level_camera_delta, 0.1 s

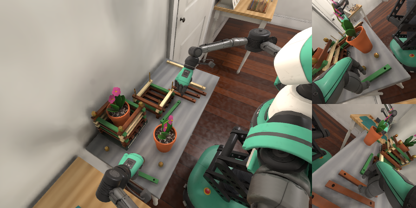R 156 670 605, 0 100 0, -51 0 -86, 11, tips 15 28 124, 15 65 126, 6 43 74, -10 40 66, -22 39 60. L -73 672 180, 0 100 -1, -39 -1 -92, 11, tips 15 -29 124, 15 -65 125, 6 -43 74, -10 -40 66, -21 -39 60. Base. Camera 1514, 0 79 61, 100 0 0

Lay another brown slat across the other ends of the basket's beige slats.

R500505500500500500499t500500500i500499500m500500500r500500500l501500500 L500500500500500500501t500500500i500499500m500499500r500500500l500500499 B500500500
